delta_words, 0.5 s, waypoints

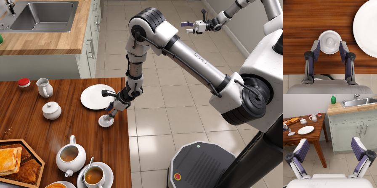R 295 602 1174, -99 8 -13, -13 9 99, 96. L -130 786 614, -57 82 -4, -7 0 100, 47. Camera 1610, 3 72 69, 100 -4 0

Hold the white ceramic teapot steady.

R left 1 tipaway 0 L left 16 down 30 tipaway 0
